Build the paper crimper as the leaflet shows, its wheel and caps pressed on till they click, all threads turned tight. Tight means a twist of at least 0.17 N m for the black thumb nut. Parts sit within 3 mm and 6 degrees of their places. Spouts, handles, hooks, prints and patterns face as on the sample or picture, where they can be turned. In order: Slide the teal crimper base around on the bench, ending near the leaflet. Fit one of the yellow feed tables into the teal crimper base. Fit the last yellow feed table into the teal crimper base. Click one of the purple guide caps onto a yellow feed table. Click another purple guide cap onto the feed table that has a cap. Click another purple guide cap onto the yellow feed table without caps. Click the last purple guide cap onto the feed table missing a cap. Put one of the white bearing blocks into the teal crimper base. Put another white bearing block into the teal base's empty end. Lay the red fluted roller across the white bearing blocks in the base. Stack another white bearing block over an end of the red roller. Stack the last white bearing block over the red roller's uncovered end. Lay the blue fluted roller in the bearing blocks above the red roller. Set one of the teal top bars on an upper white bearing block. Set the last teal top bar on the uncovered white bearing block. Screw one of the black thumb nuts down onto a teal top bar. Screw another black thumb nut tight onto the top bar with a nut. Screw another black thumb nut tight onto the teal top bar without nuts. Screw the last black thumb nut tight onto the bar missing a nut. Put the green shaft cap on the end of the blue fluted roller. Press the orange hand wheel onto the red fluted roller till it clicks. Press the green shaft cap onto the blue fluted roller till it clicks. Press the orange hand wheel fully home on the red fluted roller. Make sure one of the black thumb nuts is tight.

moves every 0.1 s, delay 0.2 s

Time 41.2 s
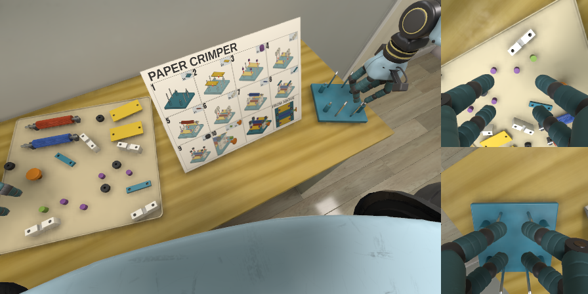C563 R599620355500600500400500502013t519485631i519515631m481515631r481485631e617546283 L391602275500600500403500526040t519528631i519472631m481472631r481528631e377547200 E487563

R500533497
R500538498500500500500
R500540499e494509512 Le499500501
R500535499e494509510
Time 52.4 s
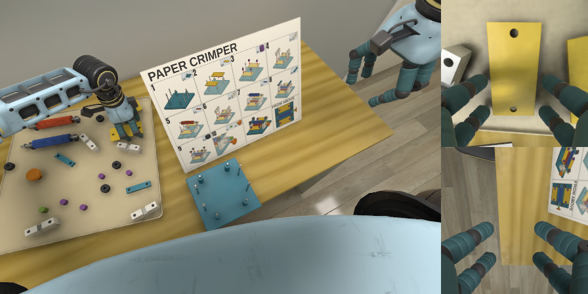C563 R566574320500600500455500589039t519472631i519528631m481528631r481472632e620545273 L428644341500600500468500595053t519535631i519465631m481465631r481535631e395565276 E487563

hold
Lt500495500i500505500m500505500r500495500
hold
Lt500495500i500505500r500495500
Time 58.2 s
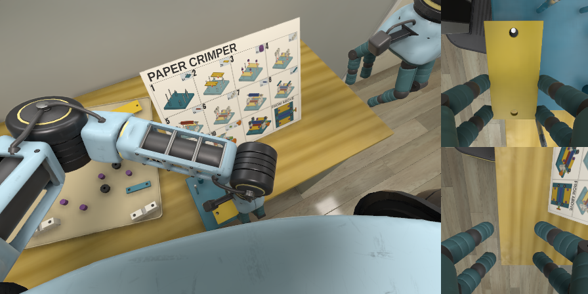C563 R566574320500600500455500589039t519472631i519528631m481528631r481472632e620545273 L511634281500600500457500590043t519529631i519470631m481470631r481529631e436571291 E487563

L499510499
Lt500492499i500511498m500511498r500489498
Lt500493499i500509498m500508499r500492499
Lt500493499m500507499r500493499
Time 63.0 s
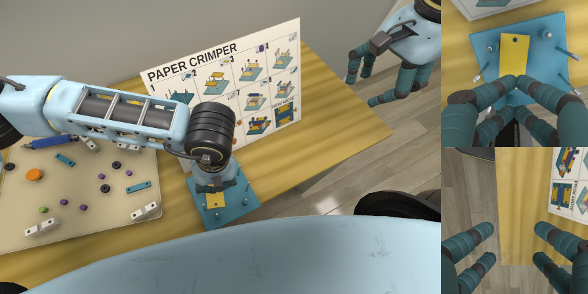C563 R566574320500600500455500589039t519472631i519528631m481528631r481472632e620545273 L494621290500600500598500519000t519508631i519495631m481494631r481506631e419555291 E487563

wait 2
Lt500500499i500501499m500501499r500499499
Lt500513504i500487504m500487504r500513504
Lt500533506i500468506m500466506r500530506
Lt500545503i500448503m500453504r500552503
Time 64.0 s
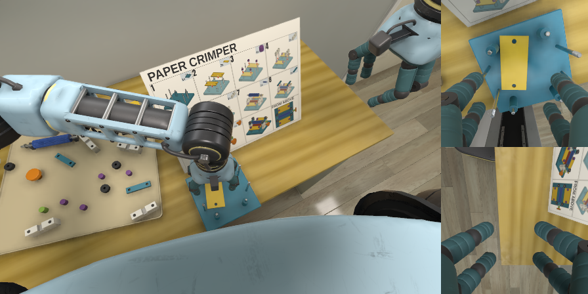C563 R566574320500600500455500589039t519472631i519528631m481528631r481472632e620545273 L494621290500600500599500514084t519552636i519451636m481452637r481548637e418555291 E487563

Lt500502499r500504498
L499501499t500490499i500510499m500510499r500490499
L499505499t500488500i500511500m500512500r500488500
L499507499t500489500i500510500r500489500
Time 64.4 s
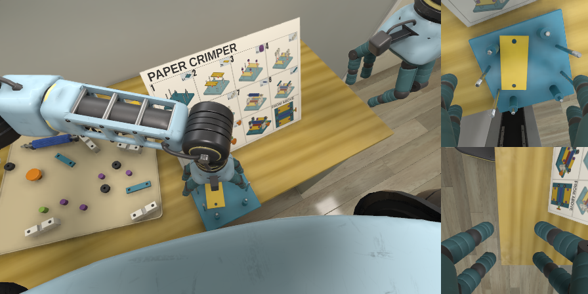C563 R566574320500600500455500589039t519472631i519528631m481528631r481472632e620545273 L494621290500600500599500514111t519567631i519434632m481433631r481567631e418555291 E487563

Lt500489499i500510499m500510499r500489499
Lt500489499i500510499m500510499r500489499
Lt500488494i500510499m500511498r500489496
Lt500486486i500511490m500512490r500487488
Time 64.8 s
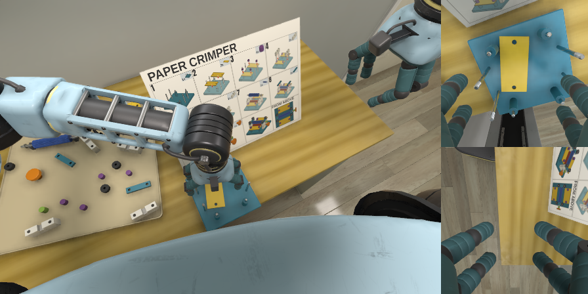C563 R566574320500600500455500589039t519472631i519528631m481528631r481472632e620545273 L494622290500600500599500514093t519554631i519445632m481445632r481555631e418555291 E487563

Lt500494491i500513486m500515485r500492491
Lt500495492i500506491m500506491r500494491
Lt500496495i500505493m500505493r500494493
Lt500499500i500499500m500499500r500499500
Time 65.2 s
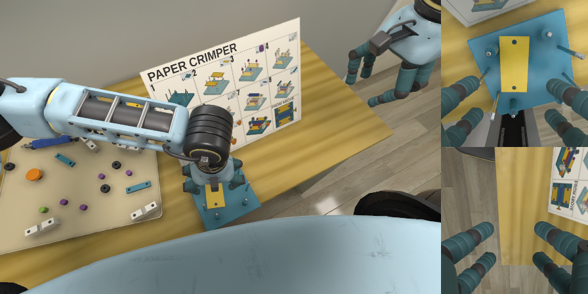C563 R566574320500600500455500589039t519472631i519528631m481528631r481472632e620545273 L494623290500600500599500514059t519536620i519460625m481461624r481539623e418555291 E487563

Lt500497499i500506498m500505498r500495499
Li500501500m500501500r500499500
Lt500496498i500505499m500505499r500495498
Lt500495498i500507498m500507498r500492497
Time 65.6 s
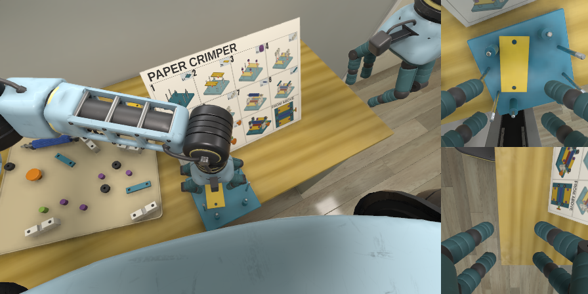C563 R566574320500600500455500589039t519472631i519528631m481528631r481472632e620545273 L494623290500600500599500514054t519534618i519464620m481465619r481535619e418555291 E487563

Lt500500499i500502496m500501497r500499497
Lt500500499i500499499m500499499r500501499
Lt500502500i500498498m500497499r500503499
hold
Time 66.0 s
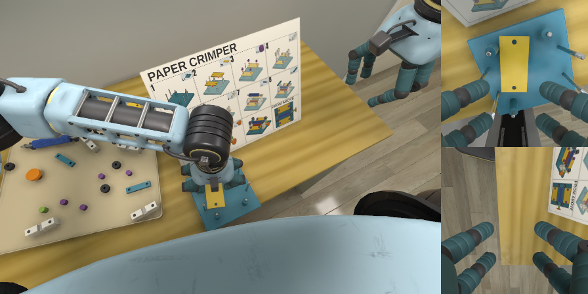C563 R566574320500600500455500589039t519472631i519528631m481528631r481472632e620545273 L494623290500600500599500514043t519529616i519470617m481471617r481529617e418555291 E487563

Lt500501500
Lt500501500
L499503499
L499508499
L499514499499500500500
L499519499
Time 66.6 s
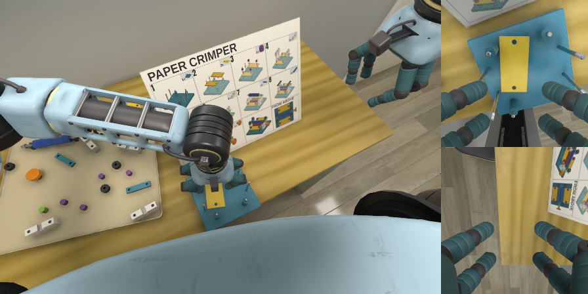C563 R566574320500600500455500589039t519472631i519528631m481528631r481472632e620545273 L494623290500600500599500514047t519532616i519469616m481468616r481531616e418556291 E487563

L499524499
L499529499
L500532499
L499534499
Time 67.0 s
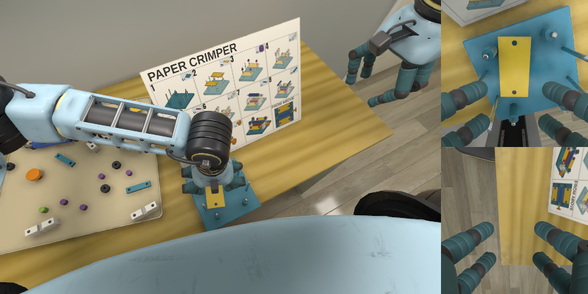C563 R566574320500600500455500589039t519472631i519528631m481528631r481472632e620545273 L494627290500600499599500514047t519532615i519469616m481468616r481532616e419558291 E487563

L499535499
L499535499
L499531498
L499522499
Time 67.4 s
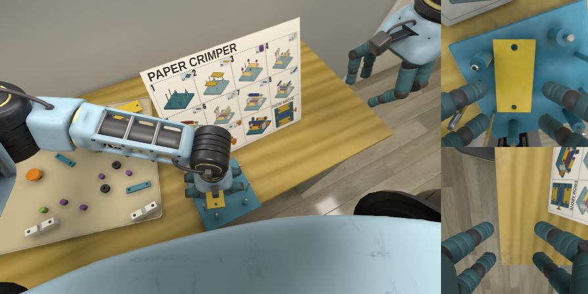C563 R566574320500600500455500589039t519472631i519528631m481528631r481472632e620545273 L494638290500600499599500514047t519532615i519469616m481468616r481532616e420563290 E487563

L499514499
L499508499
L499505499t500495496i500505496m500505496r500496496
L499505499
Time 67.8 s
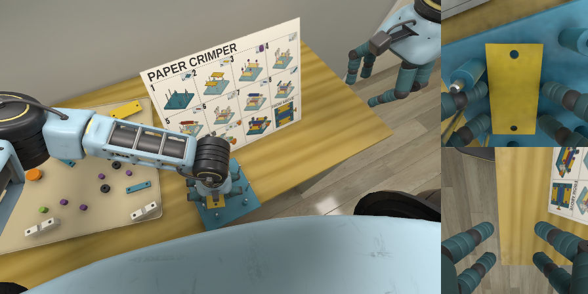C563 R566574320500600500455500589039t519472631i519528631m481528631r481472632e620545273 L494646290500600499599500514047t519532615i519469616m481468616r481532616e421567290 E487563

L499506499t500496496i500504496m500505496r500496496
Lt500499500i500501500m500501500r500499500
L500505499t500499500i500503500m500503500r500497500
Lt500497499i500505499m500505499r500496499
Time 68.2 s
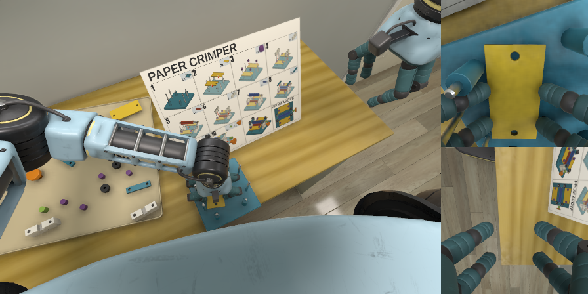C563 R566574320500600500455500589039t519472631i519528631m481528631r481472632e620545273 L494648290500600499599500514039t519528612i519472612m481472612r481528612e421568290 E487563

hold
L499505499
Lt500498500
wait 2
L499502499
L499499499
L499495499
L500492499t500496498i500505498m500505498r500495498
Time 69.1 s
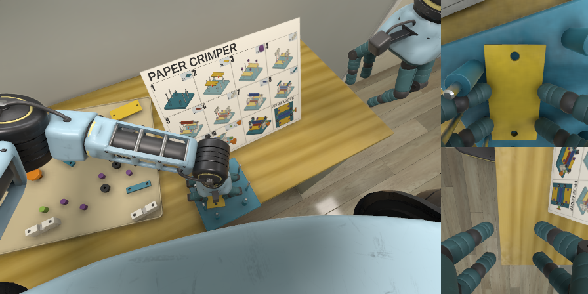C563 R566574321500600500455500589039t519472631i519528631m481528631r481472632e620545274 L494648290500600500599500514038t519527611i519473612m481473612r481527612e422568290 E487563

L499489499
L499487498
L499490498t500498499
hold
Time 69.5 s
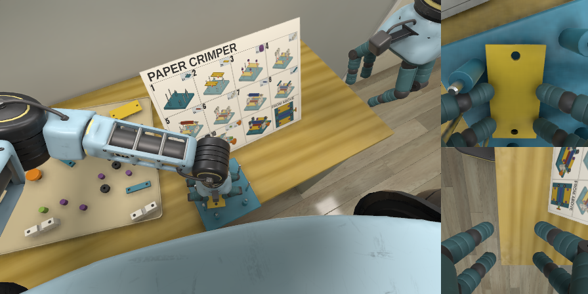C563 R566574320500600500455500589039t519472631i519528631m481528631r481472632e620545273 L494646290500600499599500514034t519525611i519475611m481475611r481525611e421567290 E487563

L500497499
hold
hold
hold
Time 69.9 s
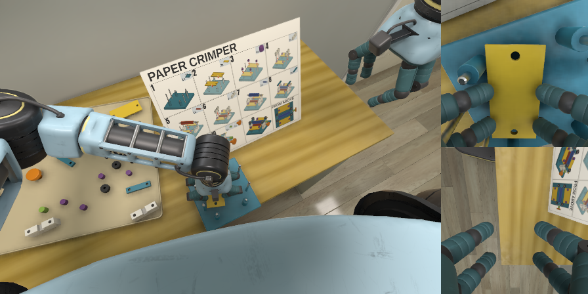C563 R566574320500600500455500589039t519472631i519528631m481528631r481472632e620545273 L494644290500600499599500514034t519525611i519475611m481475611r481525611e421566290 E487563

L499487499
L499473499
L499455499
L500446499500503500500
L500454500500514500500
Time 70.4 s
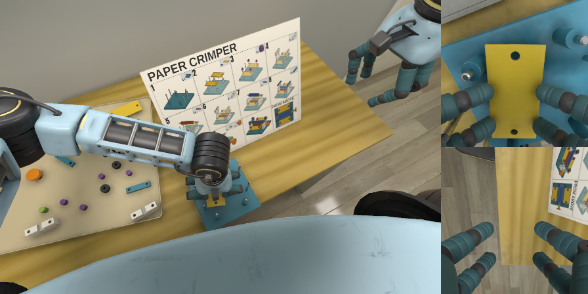C563 R566574320500600500455500589039t519472631i519528631m481528631r481472632e620545273 L494641290500600500599500514034t519525611i519475611m481475611r481525611e420564290 E487563

L500469501500528500500
L500483501500539501500
L501491502500544501500
L502496504500546500500
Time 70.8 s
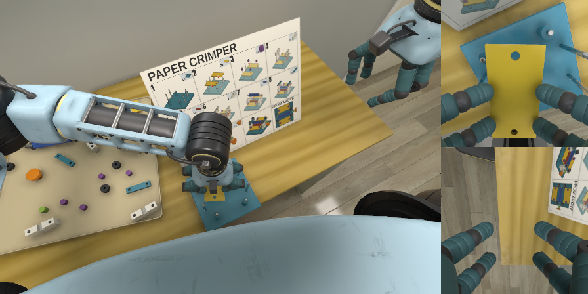C563 R566574320500600500455500589039t519472631i519528631m481528631r481472632e620545273 L494628290500600500600500507034t519525611i519475611m481475611r481525611e419557291 E487563

L502498504500546500500
L502500504500547500500
L502501504500547500500
L502502504500547500500
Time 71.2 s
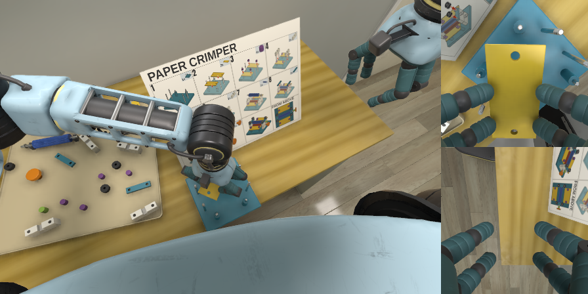C563 R566574320500600500455500589039t519472631i519528631m481528631r481472632e620545273 L495624292500600500590500456034t519525611i519475611m481475611r481525611e420554292 E487563

L502503504500544499500
L501502502500532499500
L500501501500519499500
hold
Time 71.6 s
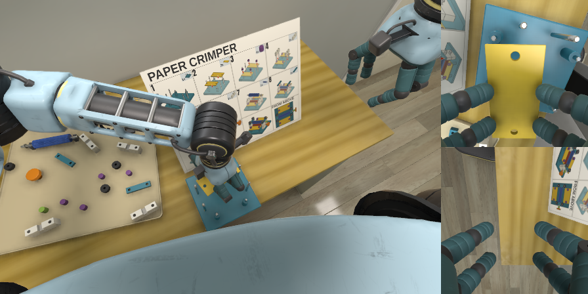C563 R566574320500600500455500589039t519472631i519528631m481528631r481472632e620545273 L496625293500600500558500419034t519525611i519475611m481475611r481525611e421553292 E487563

hold
hold
hold
L494504511501500501500
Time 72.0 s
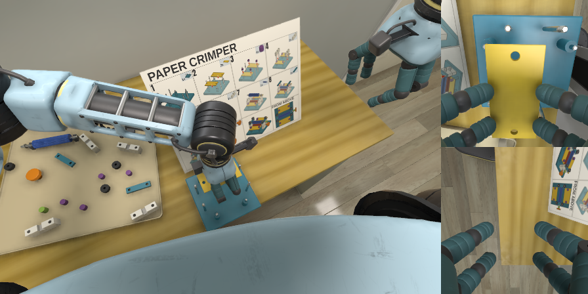C563 R566574320500600500455500589039t519472631i519528631m481528631r481472632e620545273 L496625294500600500544500410034t519525611i519475611m481475611r481525611e421553292 E487563

L488510522501500502500
L487517525
L489522520501500501500
L493522511
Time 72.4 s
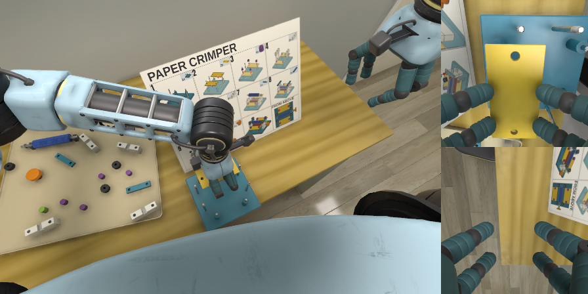C563 R566574320500600500455500589039t519472631i519528631m481528631r481472632e620545273 L494627298499600500544501410034t519525611i519475611m481475611r481525611e421553292 E487563

L496519504
L498514501
L500509499t500499500i500504498m500504498
L500505499
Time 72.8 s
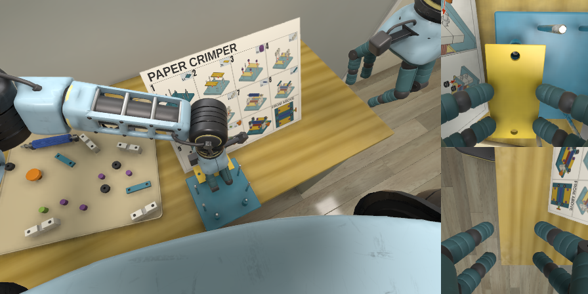C563 R566574320500600500455500589039t519472631i519528631m481528631r481472632e620545273 L492634302498600501544501410034t519525611i519475611m481475611r481525611e420556292 E487563

hold
L499501499
hold
hold
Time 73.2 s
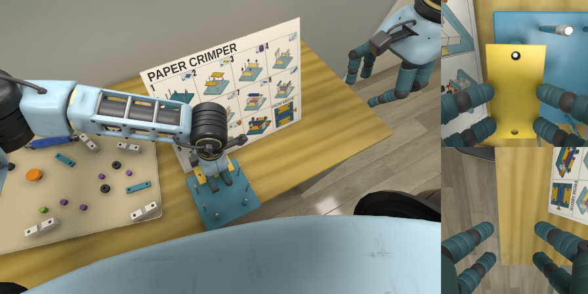C563 R566574320500600500455500589039t519472631i519528631m481528631r481472632e620545273 L492636302498600501544501410034t519526611i519475611m481475611r481526611e421557292 E487563

hold
L499500499
L499501499
L499502499
L499503499
L499504499
L499506499
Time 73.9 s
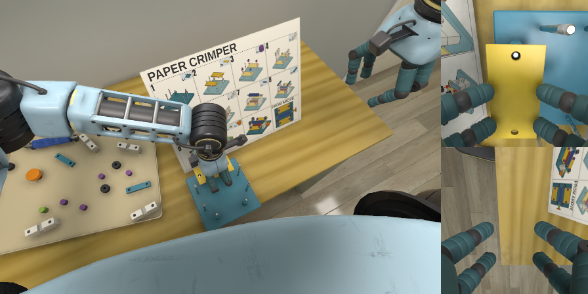C563 R566574320500600500455500589039t519472631i519528631m481528631r481472632e620545273 L492636302499600501544501410034t519526611i519475611m481475611r481526611e420557292 E487563

L499507499
L499507499
hold
hold
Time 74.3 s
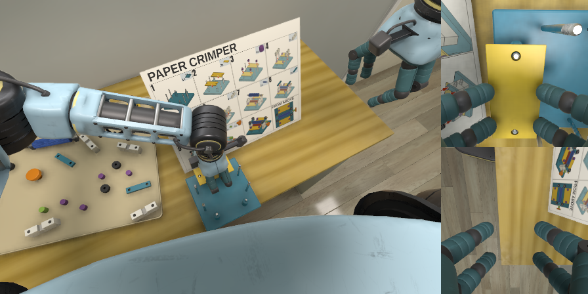C563 R566574320500600500455500589039t519472631i519528631m481528631r481472632e620545273 L492638302498600501544501410034t519526611i519475611m481475611r481526611e421558292 E487563

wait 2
Li500501499m500502499r500498499
Lt500501500i500500501m500499500r500500499
Lt500501501i500499501m500499501r500501501
Lt500504504i500497503m500496503r500504504
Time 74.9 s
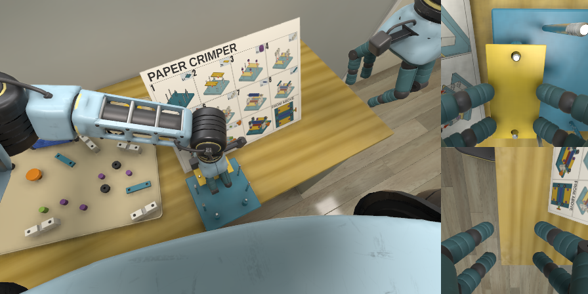C563 R566574320500600500455500589039t519472631i519528631m481528631r481472632e620545273 L492639302499600501544502410034t519526611i519475611m481475611r481526611e421559292 E487563

Lt500510508i500491507m500491507r500509507
Lt500511508i500488508
L499501499t500510505i500488506m500494504r500507504
Lt500502500i500494502m500497501r500503501
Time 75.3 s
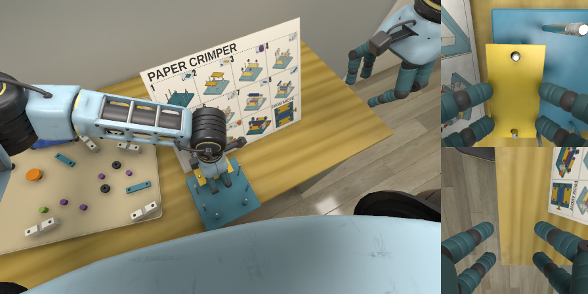C563 R566574320500600500455500589039t519472631i519528631m481528631r481472632e620545273 L492639302499600501544501410041t519530615i519473614m481472614r481529614e421559292 E487563

L500492498t500498498i500499499m500498500
L500478498i500502499
L500461499
L499447499
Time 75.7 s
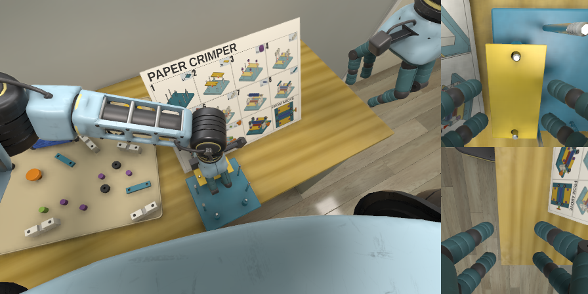C563 R566574320500600500455500589039t519472631i519528631m481528631r481472632e620545273 L492639302499600501544501410057t519537619i519463619m481466618r481535618e421559291 E487563

L499449499
L499464499
hold
hold
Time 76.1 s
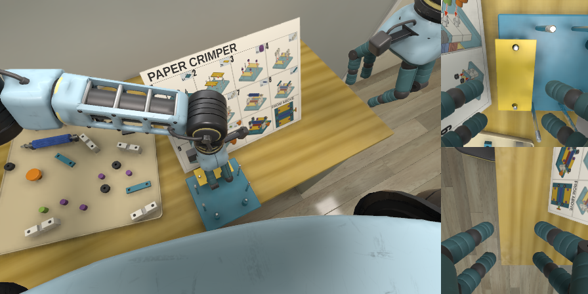C563 R566574320500600500455500589039t519472631i519528631m481528631r481472632e620545273 L492626302499600501544502410054t519535618i519464618m481465617r481535618e419552292 E487563

hold
hold
hold
Lt500502502i500499501m500498502r500502502
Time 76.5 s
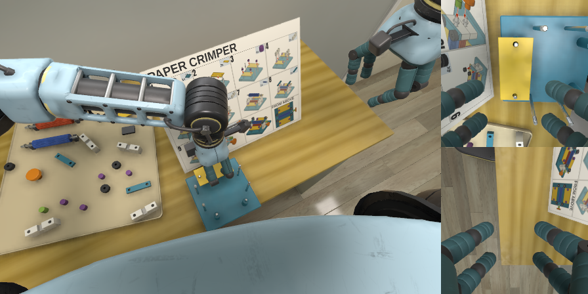C563 R566574320500600500455500589039t519472631i519528631m481528631r481472632e620545273 L492621302499600501544501410054t519535618i519464618m481465617r481535618e418550292 E487563

Lt500509508i500492507m500491508r500509508
Lt500520512i500480512m500480512r500520512
Lt500523511i500475512m500475512r500524512
Lt500518506i500479507m500479507r500521507
Lt500512501i500486502m500486502r500514502
Lt500506500
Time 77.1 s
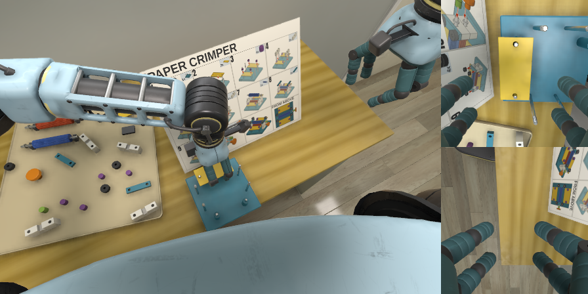C563 R566574320500600500455500589039t519472631i519528631m481528631r481472632e620545273 L492621302499600501544501410090t519554630i519448629m481448629r481552629e418550292 E487563

hold
hold
L496485499500488500500t500488500i500512500m500512500r500488500
L490473500500476500500
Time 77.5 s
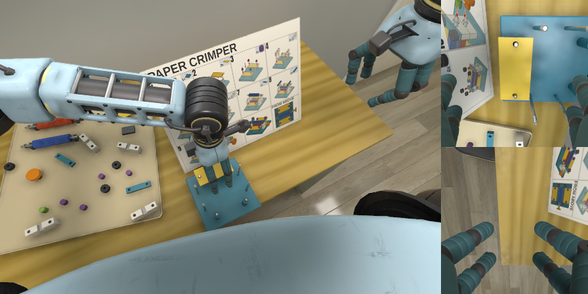C563 R566574320500600500455500589039t519472631i519528631m481528631r481472632e620545273 L492621302499600501544501410111t519566631i519434631m481434631r481566631e418550292 E487563

L476469502500464500500t500489500i500511500m500512500r500489500
L463476504500457500500t500490499i500510499m500511499r500490499e467484486
L452488506500454500500t500489500i500511500m500511500r500489500e459491481
L446500507500453500500t500489500i500511500m500511500r500489500e457497477
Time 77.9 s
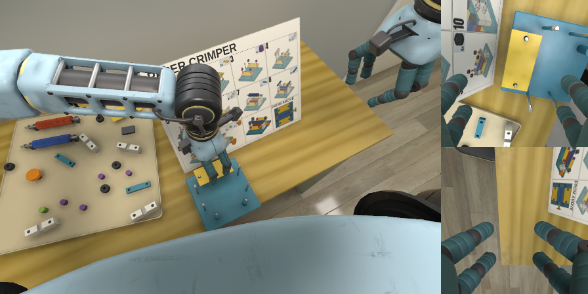C563 R566574320500600500455500589039t519472631i519528631m481528631r481472632e620545273 L488614302498600501564501423091t519554631i519446631m481446631r481554631e415547291 E487563

L444508507500453500500t500488500i500512500m500512500r500488500e457502474
L443513507500453500500t500495500i500511500m500511500r500489500
L443514507500452500500t500495500i500504500m500505500r500496500
L443514507500452500500t500497500i500504500m500504500r500496500
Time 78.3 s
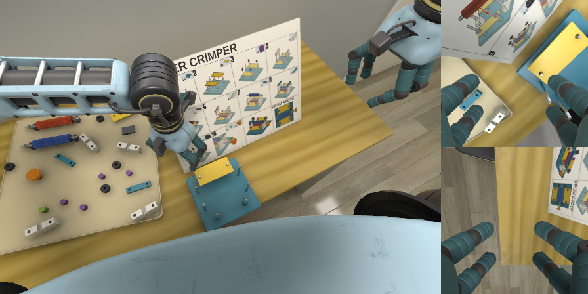C563 R566574320500600500455500589039t519472631i519528631m481528631r481472632e620545273 L472614305499600500593501464064t519539631i519459631m481459631r481541631e402545284 E487563

L443514507500452500500t500496500i500504500m500504500r500496500
L444515509500453501500t500498500i500503500m500502500r500497500
L446516514500453501500t500496499i500505499m500506499r500494499
L449516521500453501500t500500499i500501500m500499500r500500499
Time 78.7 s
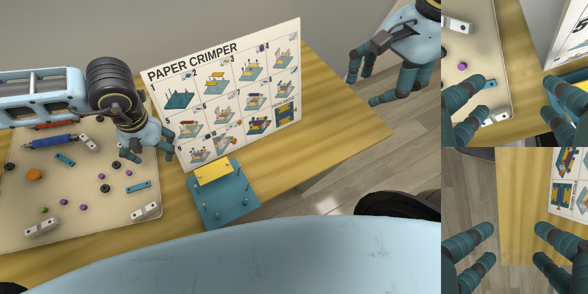C563 R566574320500600500455500589039t519472631i519528631m481528631r481472632e620545273 L455618307500600499599500515055t519535631i519464631m481465631r481536631e390547274 E487563

L453516529500452501500t500501500m500499500r500501500
L458516535501452501500i500499500e498505497
L464516541501452501500i500499500
L469515545501453501500
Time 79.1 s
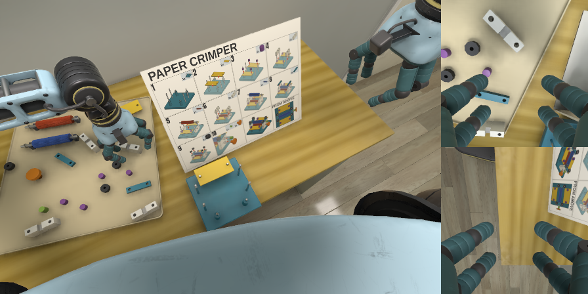C563 R566574320500600500455500589039t519472631i519528631m481528631r481472632e620545273 L439623314500600498579501561053t519535631i519466631m481466631r481534631e384550266 E487563

L472514548501453500500
L474514550501453500500
L475514550501453501500
L476514551501453501500
